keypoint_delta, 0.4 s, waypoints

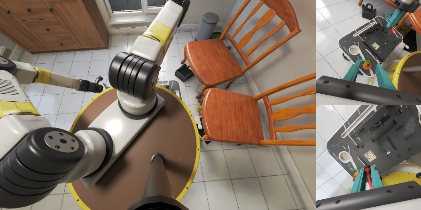R -71 876 518, -18 98 -8, 93 14 -35, 16. L -350 807 429, 53 81 25, 60 -16 -78, 45. Camera 1375, 0 93 36, 100 0 0

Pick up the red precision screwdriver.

R433420519495493473465494505 L538490512553414552543479493
